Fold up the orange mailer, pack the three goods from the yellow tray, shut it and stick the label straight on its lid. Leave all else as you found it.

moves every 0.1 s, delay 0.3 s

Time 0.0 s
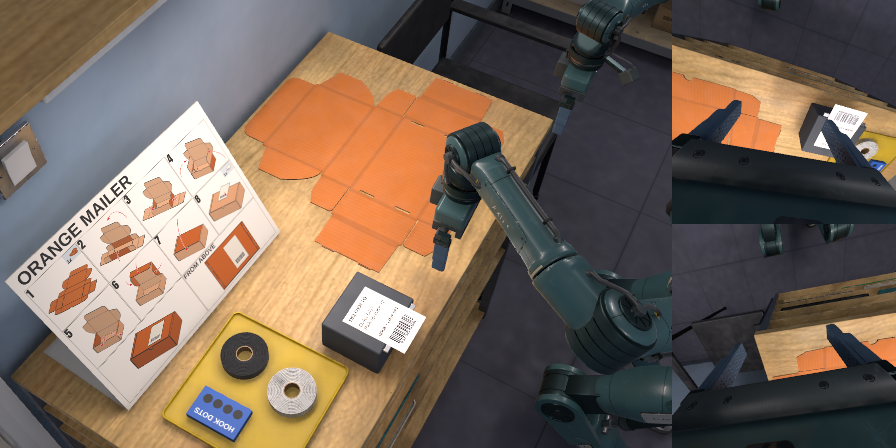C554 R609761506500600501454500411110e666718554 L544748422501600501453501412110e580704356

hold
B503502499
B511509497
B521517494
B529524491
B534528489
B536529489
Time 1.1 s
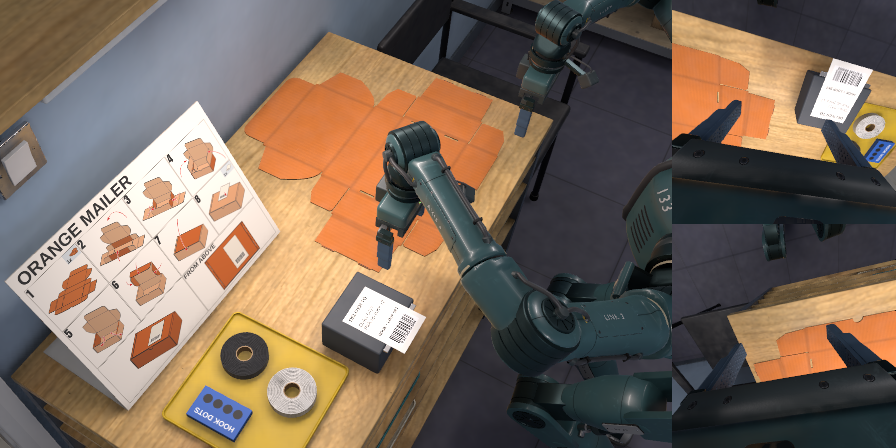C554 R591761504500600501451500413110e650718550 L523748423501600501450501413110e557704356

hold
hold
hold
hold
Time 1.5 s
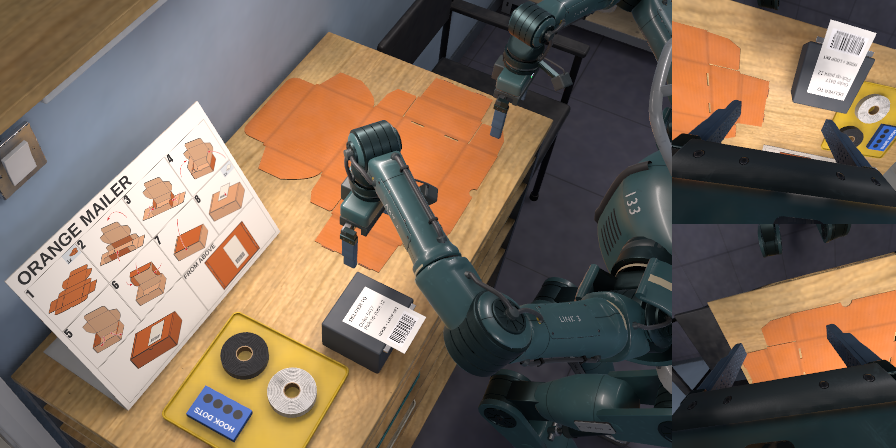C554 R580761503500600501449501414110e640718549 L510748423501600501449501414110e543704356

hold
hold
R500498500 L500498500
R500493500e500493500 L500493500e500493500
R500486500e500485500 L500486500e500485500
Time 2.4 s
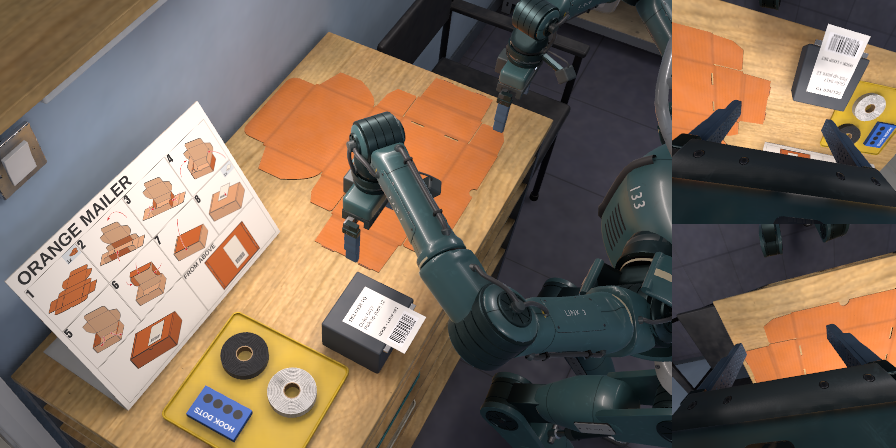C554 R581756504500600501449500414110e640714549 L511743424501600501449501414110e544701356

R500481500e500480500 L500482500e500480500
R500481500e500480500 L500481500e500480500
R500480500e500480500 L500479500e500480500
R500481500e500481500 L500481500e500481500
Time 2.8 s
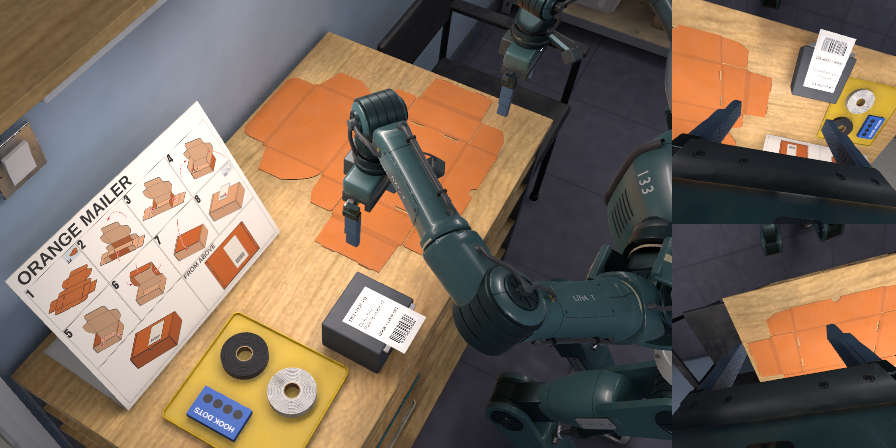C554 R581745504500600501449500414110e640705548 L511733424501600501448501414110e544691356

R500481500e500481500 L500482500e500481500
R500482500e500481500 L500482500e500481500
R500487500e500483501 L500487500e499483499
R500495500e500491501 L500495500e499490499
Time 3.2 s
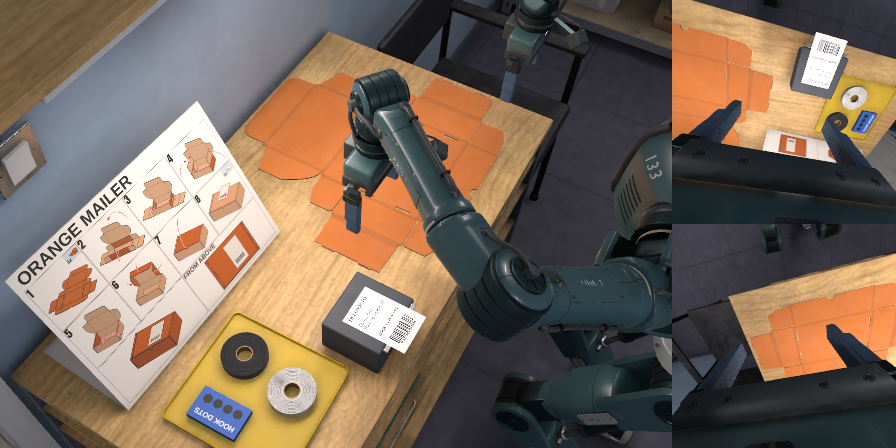C554 R581737504500600501449500414110e640696548 L511724424501600500449501414110e544682356

L500499500
L500500500
R500499500
hold
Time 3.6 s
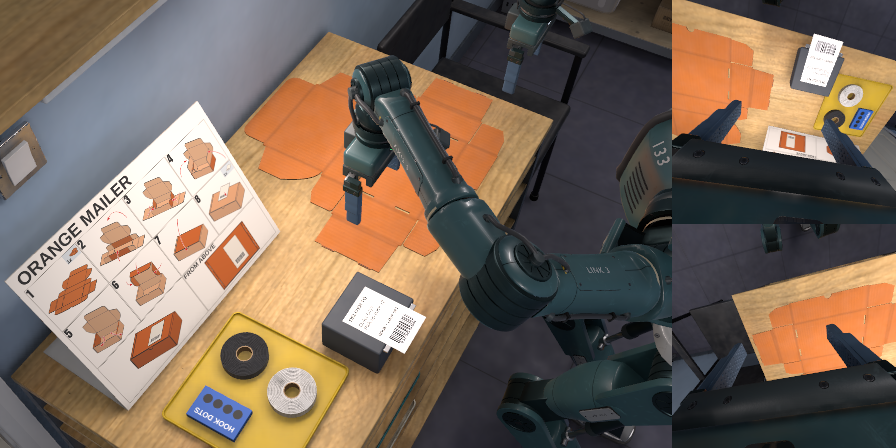C554 R581732504500600501449500414110e640689549 L511720424501600500449501414110e544675356

hold
R500500499499500500500
R500501495497500500500
R500503489494501499500
R500504482490501499500
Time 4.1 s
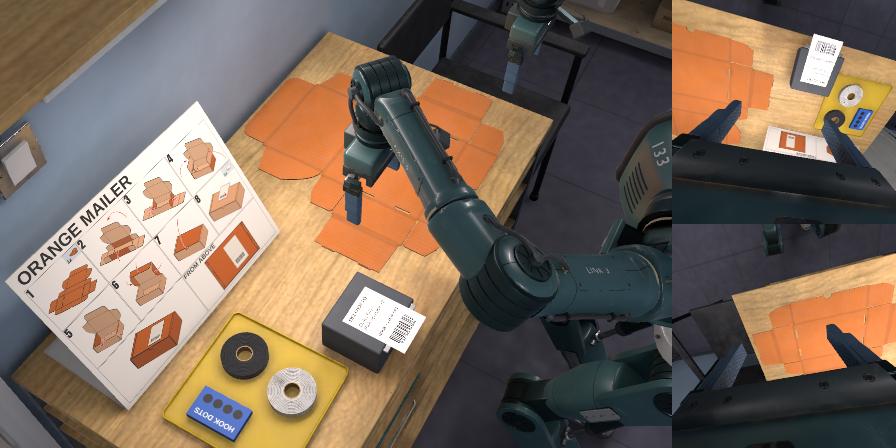C554 R581732504500600501449500414110e640689549 L511720424501600500449501414110e544675356

R499504476486502499500e498506501
R500504471483503498500e500506502
R500502465479504497500e498510502
R499498460476505497500e498513503
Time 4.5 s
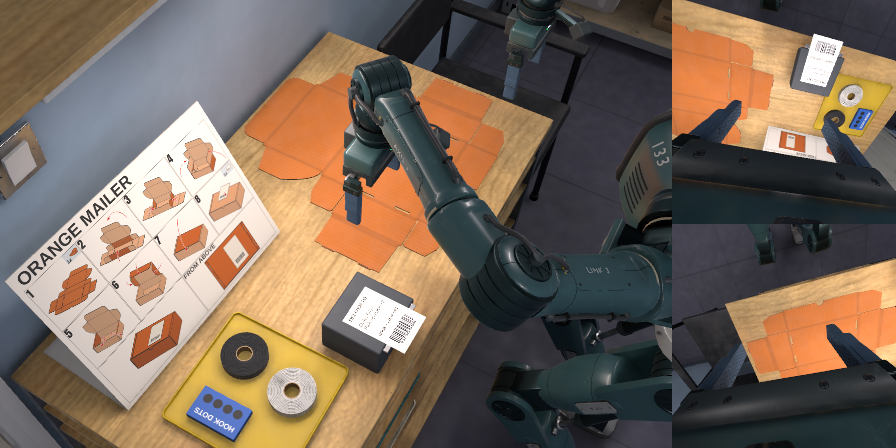C554 R581733499501600491448493415110e640691549 L511720424501600500449501414110e544675356

R498493458473507496500e498515503
R497487455470509494500e498517503
R495481455467512491500e499518503
R491474458465514489500e499520503
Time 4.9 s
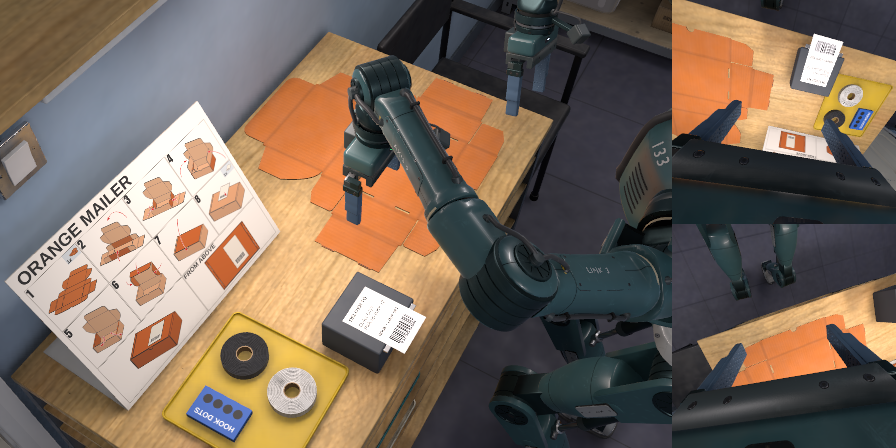C554 R581734484503592461443470424110e639695550 L511720424501600500449501414110e544675356

R486466464463517487500e500523503
R480462473462520484500e502524503
R472460483462522481500e500523501
R464460494461524477500e501524501
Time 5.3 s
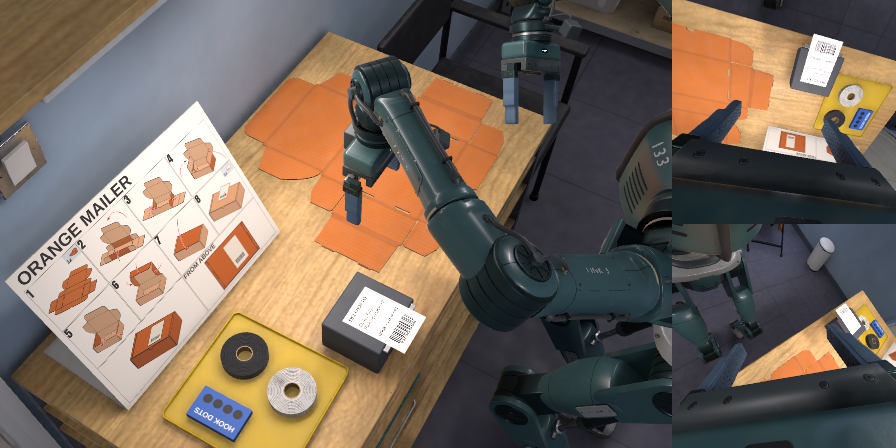C554 R579728466504568427429450450110e638703551 L511720424501600500449501414110e544675356

R456466508461525473500e501525500
R449476522462527470500e503525500
R444489534464528467500e504522500
R442504544466528465500e505520500
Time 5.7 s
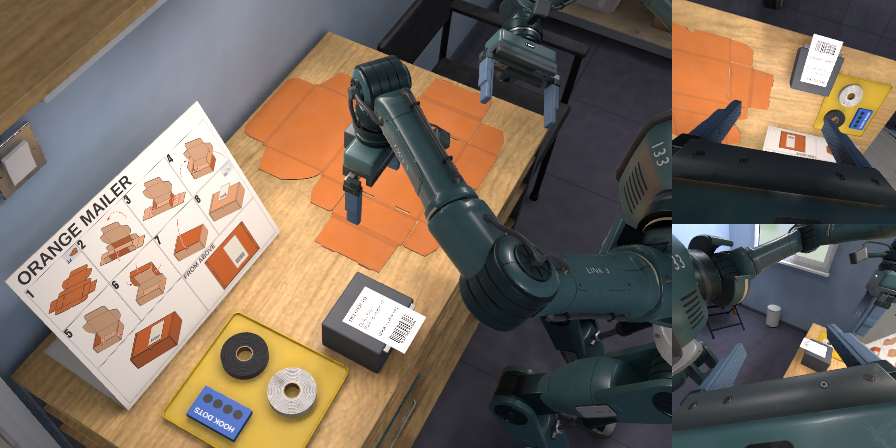C554 R567709456484512402407464511110e638713552 L511720424501600501448501414110e544675356

R442519551469529463500e504519499
R446533555473529462500e501514498
R453544558476528462500e500507499
R461551559479528463500e498502499
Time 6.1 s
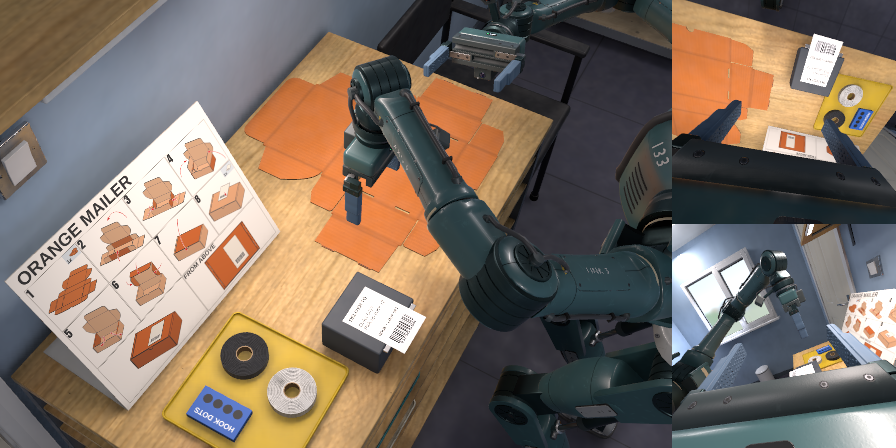C554 R543703469442480421419528552110e639722552 L511720424501600500449501414110e544675356

R470558560481528461500e496497499
R482556557484527463500e495494499
R493552553487526465500e494491499
R503546550489525466500e493487499
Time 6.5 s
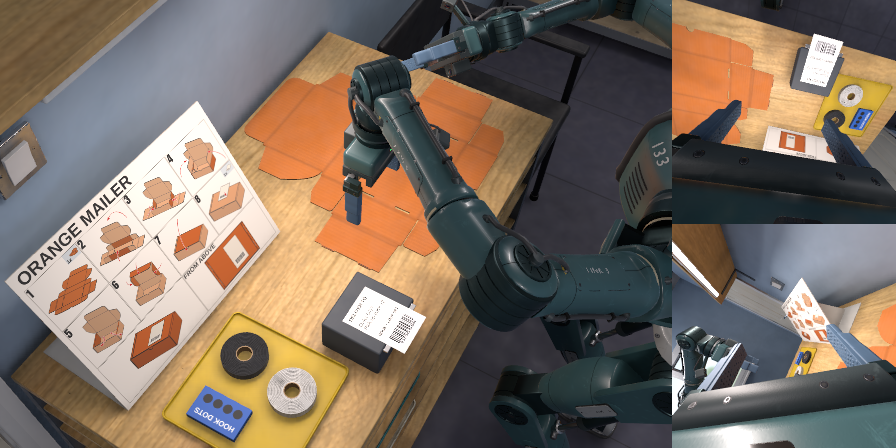C554 R522720493410501457475580554110e639726551 L511720424501600500449501414110e544675356

R512540545491524468500
R519534540492522469500
R526529534492521470500e492483498
R530522528492519472500e493484498
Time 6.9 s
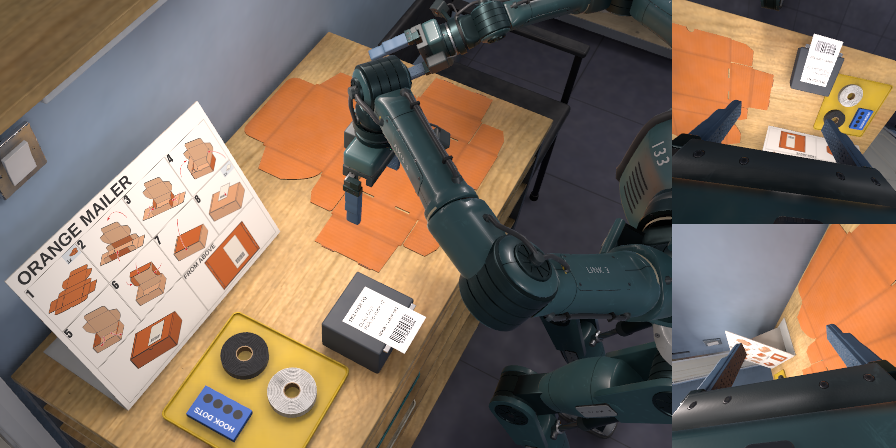C554 R517743517412545489540586532110e637722551 L511720424501600500449501414110e544675356

R532516522493518474500e494486498
R533511516494516477500e495488499
R533506512494514479500e496488498 Le500499501
R531501509494512480500e497487498
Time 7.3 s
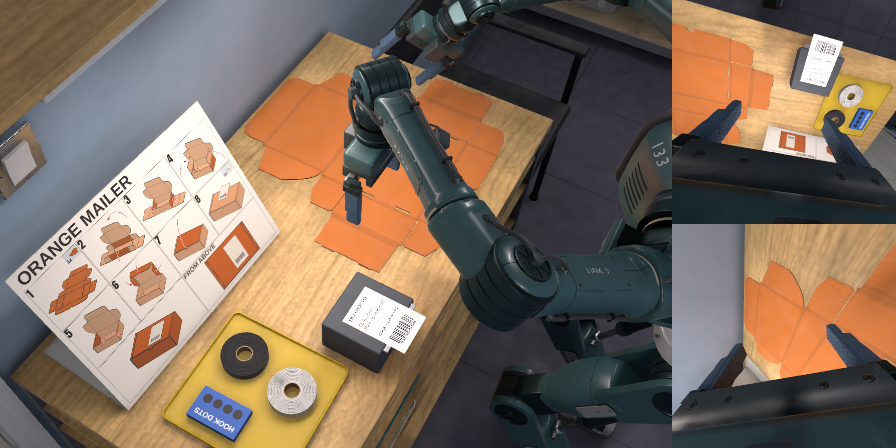C554 R526756531436576504576564506110e634715550 L511720424501600500449501414110e544675356

R529499506495510481500
R526496504495509484500
R523495502496508486500
R519495501497506488500e498492498
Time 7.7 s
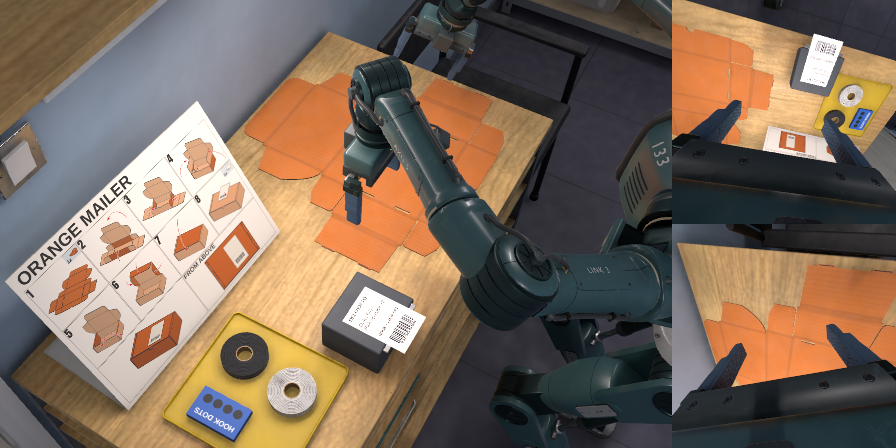C554 R540760538467594507592534481110e632710549 L511720424501600500449501414110e544675356

R515495500497504491500e499493499
R511495500498503493500e500495499
R508498500499503495500
R504499500
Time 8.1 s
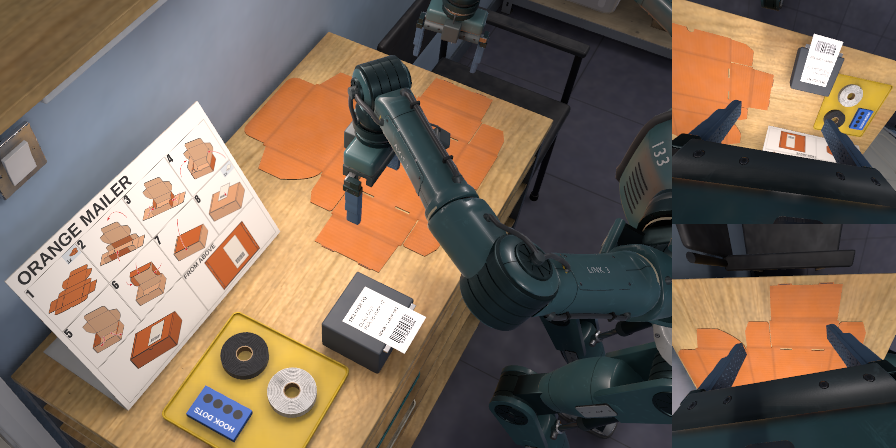C554 R552758539493600502594508467110e631707548 L511720424501600500449501414110e544675356

hold
hold
hold
R494507503499500500460 L499510511500508500460
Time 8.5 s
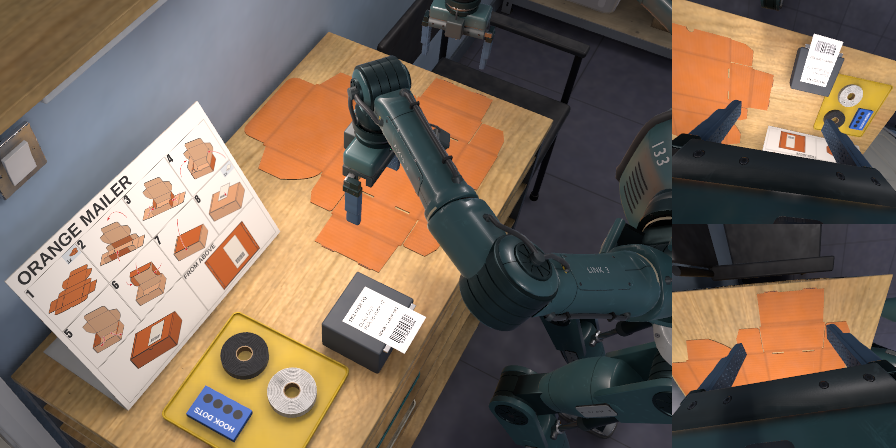C554 R556757539500600500593500463110e631706548 L511720424501600500449501414110e544675356

R488514505499500500460 L497520522500515500460
R486518507500499500460 L496525527500517500460
R487517507500499500460 L496524526500518500460
R487516506500500500460 L497523526500518500460
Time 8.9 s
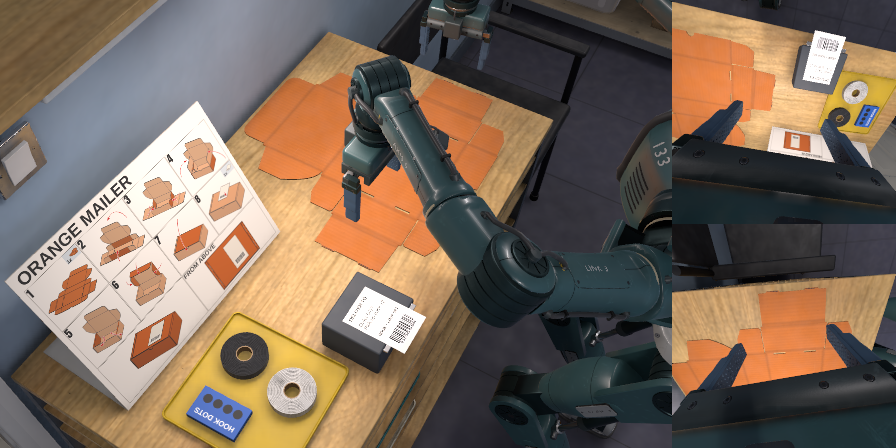C554 R554758540500600500593500463106e630706548 L511723427501600500442501419102e543675357

R487517506500500500460 L497524526500518500460
R487517506500500500460 L497524525500517501460
R487516506500500501460 L497523525500517501460
R487516506501500501460 L497523526500518500460
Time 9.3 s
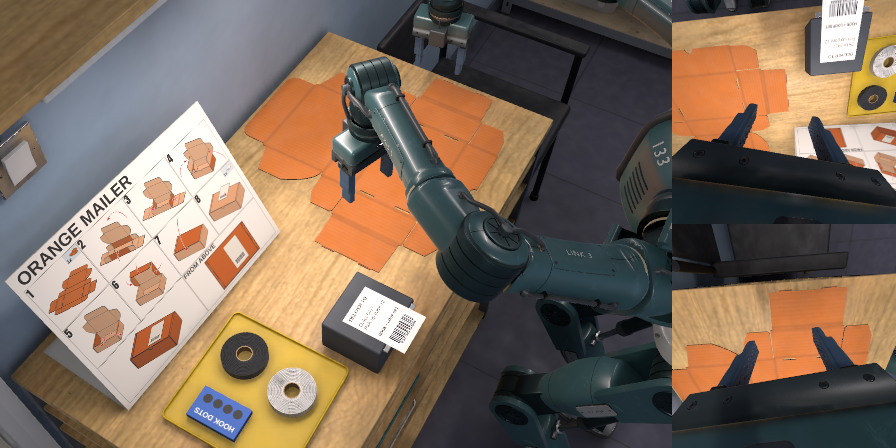C554 R548766543500600499593499463070e624710545 L510733439501600500422501437066e538679367

R487517506500500500460 L497523526500518500460e495510526
R487517506500499500462 L496524526501518500465e496510526
R488516505 L497523525501517500500
R490518504 L497523526500517500500
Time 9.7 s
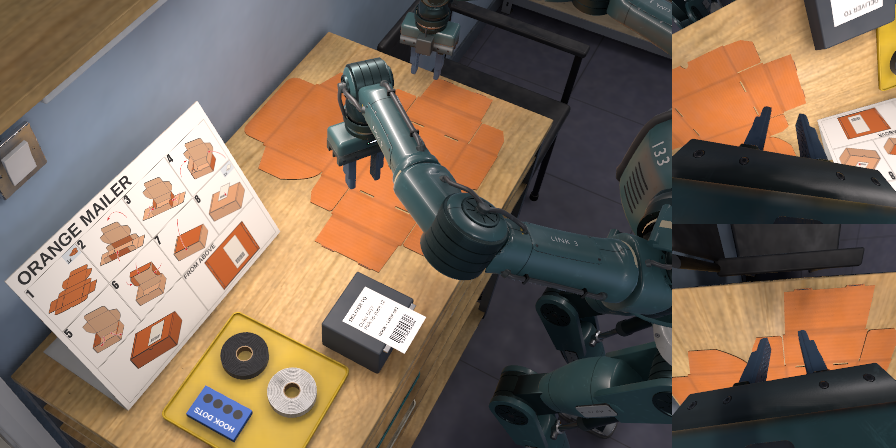C554 R543772545500600500593500463038e619714541 L509743448501600500409501458034e535684378

R493519503 L497523526500518501500
R496520502 L497524526500518501500
R499518501 L497523525500517500500
R500511500 L497523525500517500500
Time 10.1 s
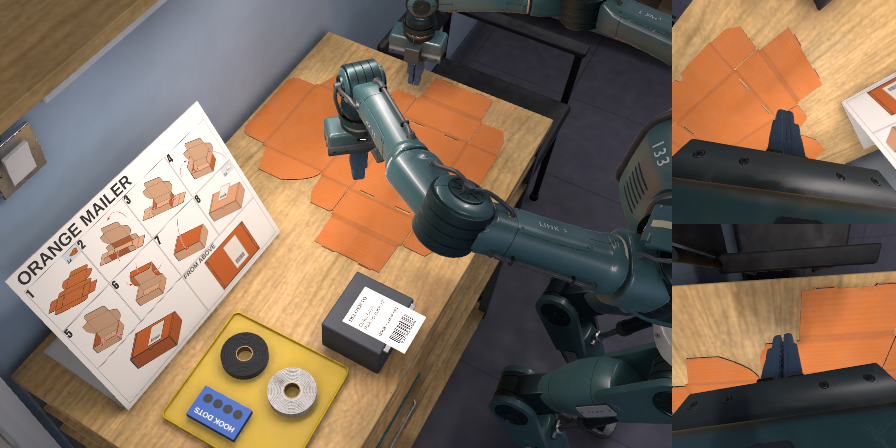C554 R538780548500600499593500464002e612718535 L507753460501600500401501483000e533689390

L497524526500518500500
L496525527500518500500
L496524527500517500500
L496523526500517500500
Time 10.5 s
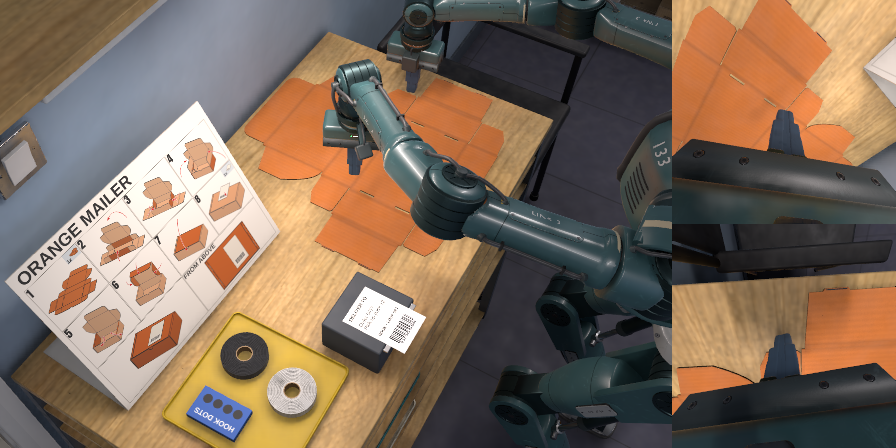C554 R537786548500600500593500464000e610722533 L506765472501600500401501514000e534697402

L496524525500517501500
L497526520500514501500
L498526514500510500500
L498523508501505500500
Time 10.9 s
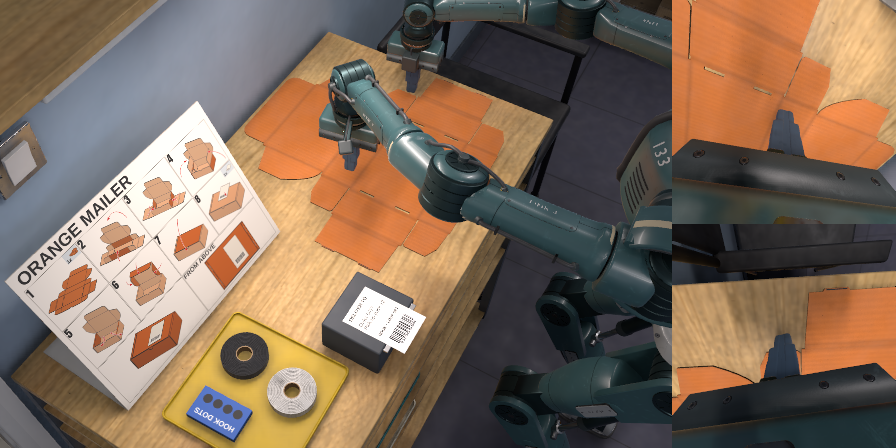C554 R537786548500600500593500464000e610722533 L505775484501600500408501540000e538708417

L498519503
L498511500
L499504501
hold
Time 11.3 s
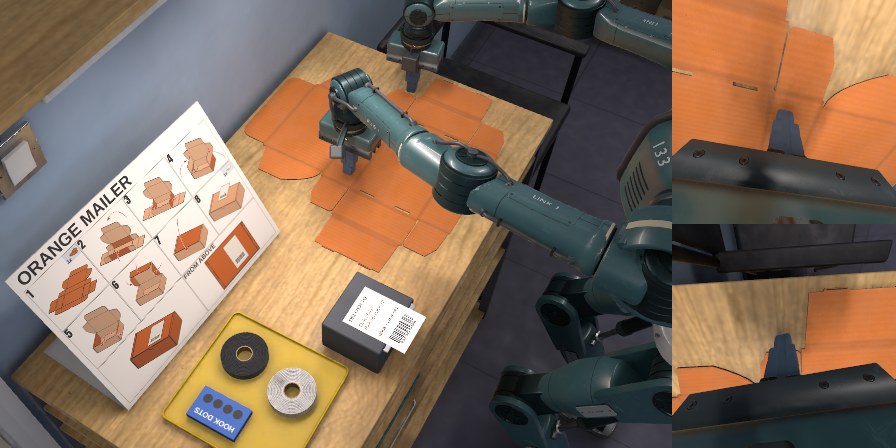C554 R537786548500600500593500464000e610722533 L504785489500600500414500551000e545717427

hold
R497504496 L499507500
R495503492 L499510500
R494502491 L499510501499500500500
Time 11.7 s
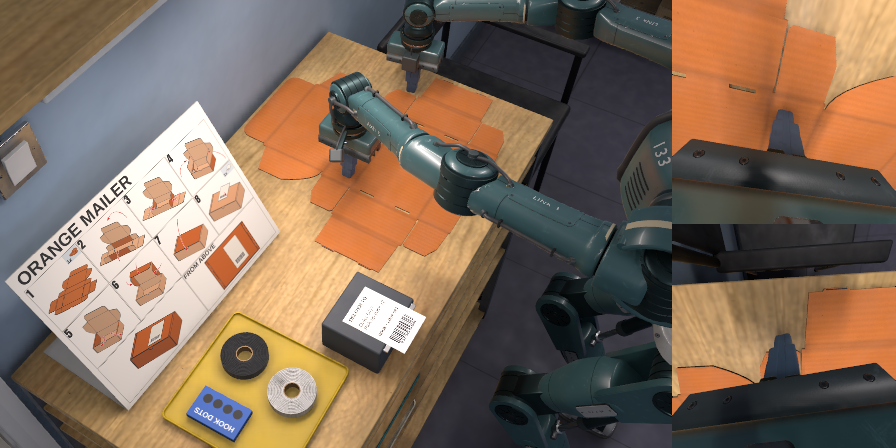C554 R537786548499600500593500464000e610722533 L504787489500600501414500551000e545719428

R495501494500500501500
R495499495501500507500e515494515 L500511501
R495496494502501513500e527492526
R496492493500504516500
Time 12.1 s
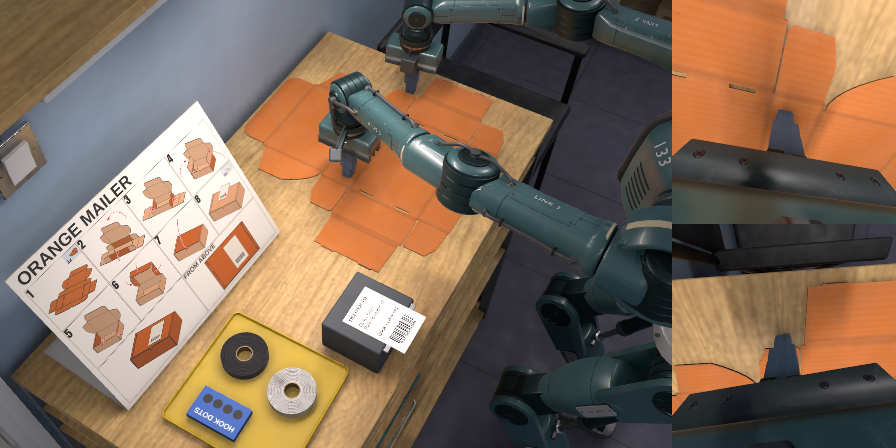C554 R536786547500600501593500464000e609722532 L504787489500600500414500551000e546719429

R495490491496508515500
R494490488490510512500
R492490484486509510500
R489490481483505509500
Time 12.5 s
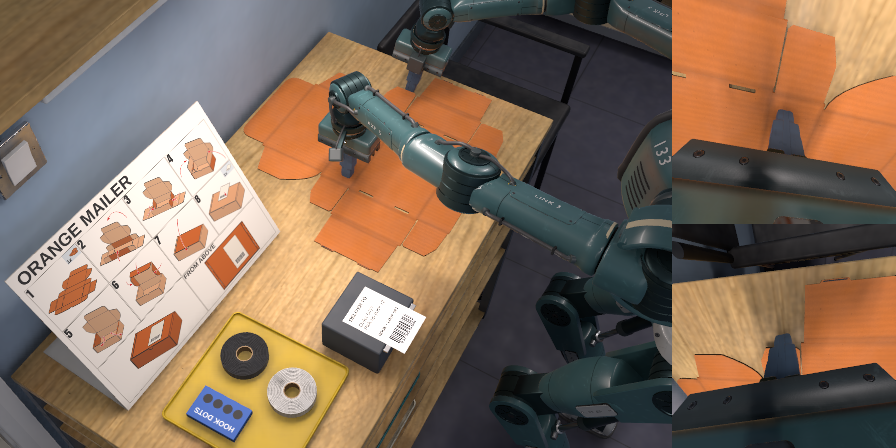C554 R536784546481598504589519459000e619720541 L504787489500600500414500551000e546719429

R487492478482500507500
R486495477488498501500
R485495476496498496500
R484497475502498492500
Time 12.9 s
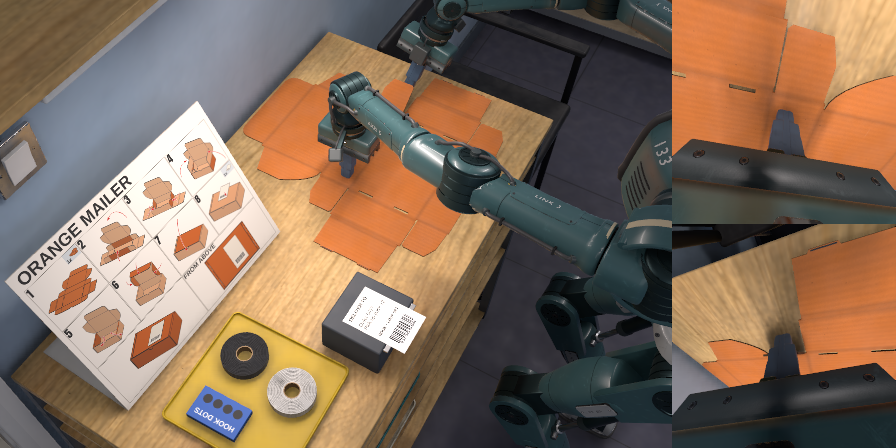C554 R533778541467594487581521445000e626721545 L504787489500600500414500551000e546719429

R484504476505498489500e464490473
R484510476507498488500
R486512480508499488500
R490515487507499488500
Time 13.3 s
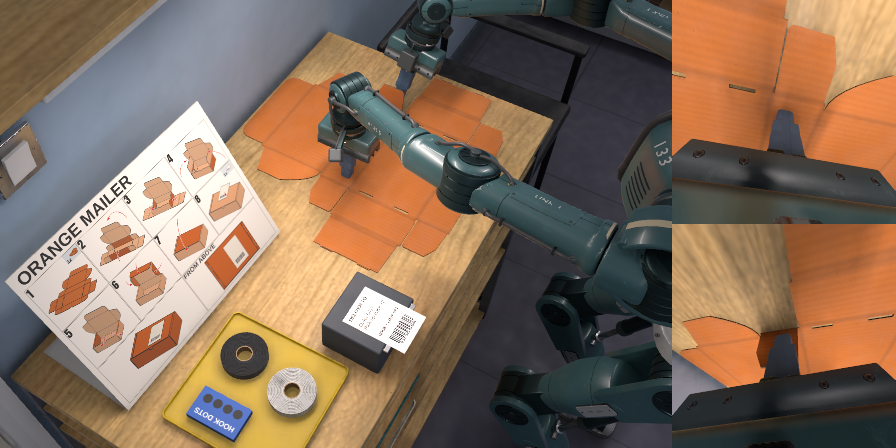C554 R527777530475595482584512447000e618721540 L504787489499600500414500551000e546719429

R494516493507499488500 L501509501
R497516497506500492500 L500499499500501499500
R499516499506500495500 L496489494500502500500e490487489
R500512501 L485484478500504500500e482480475
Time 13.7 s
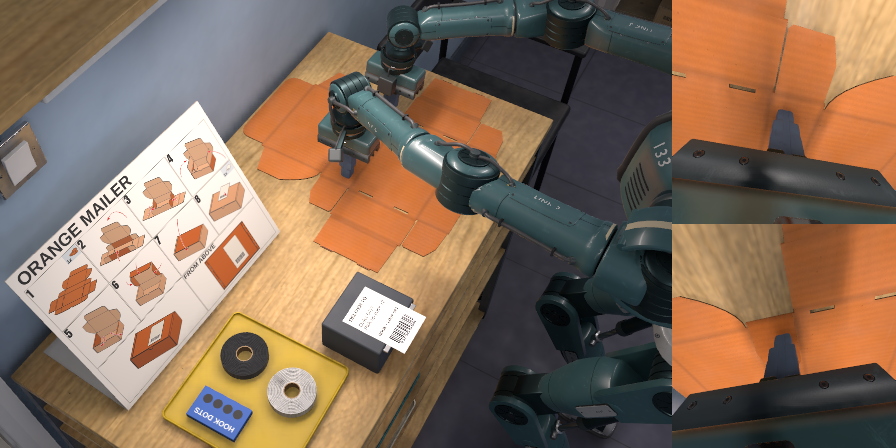C554 R523782522493600493586502450000e602720524 L504787489500600500414500551000e546719429

L475489462500507500500
L471499455500508499500
L473505458500508499500
L480512469500506500500
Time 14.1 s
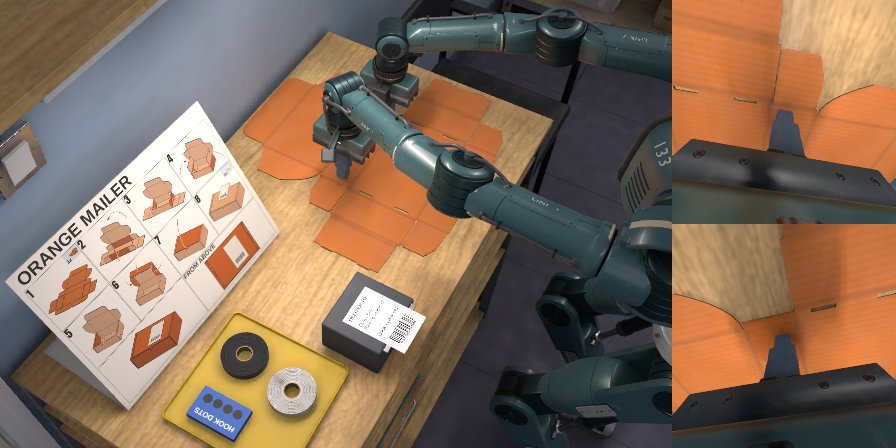C554 R522784522499600499587500450000e596721513 L500782482500600500417500555000e542714423

L487516481500503500500
L494513493
L498509500
L501505505
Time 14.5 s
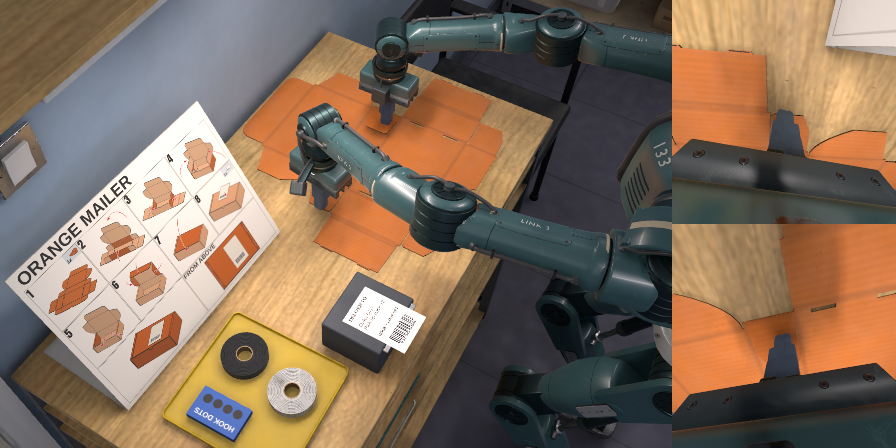C554 R522784522500600499587500450000e596721513 L490785466500600501423499564000e534713408

L503502508
L503501508
L503500508501500500500
Re500505499 L503498508506501505500e494488484
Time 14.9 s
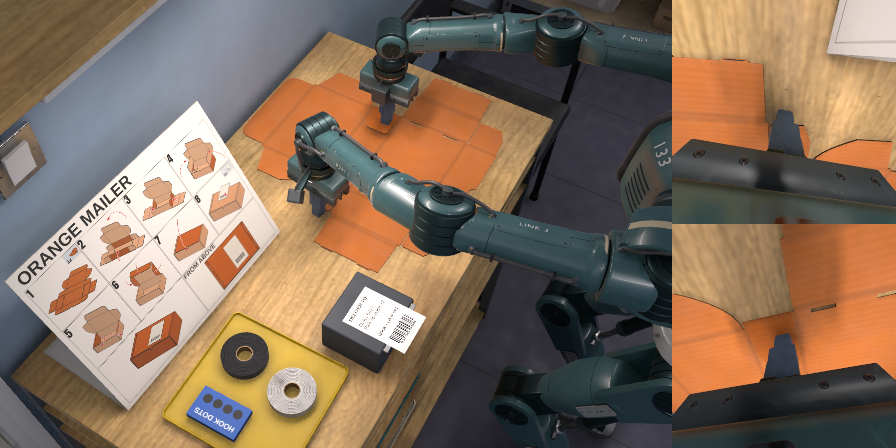C554 R522784522500600499587500450000e596721513 L489787465500600500423499564000e534716407

L503495509511500509500
L505492509514496507500
L506491510516492503500
L508490513516491497500
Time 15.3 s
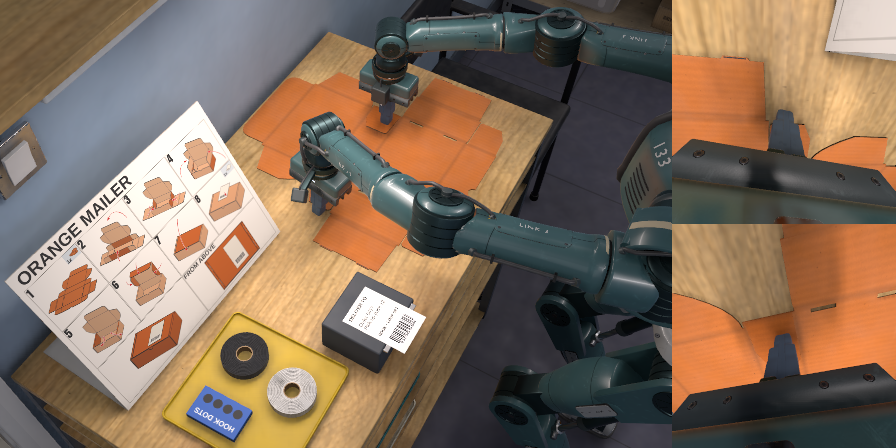C554 R522784522500600500587500450000e596721513 L489787466493600504423492563000e533714405

L511490515516492492500
L512491519517495489500
L513494521515499489500
L513496523507501491500
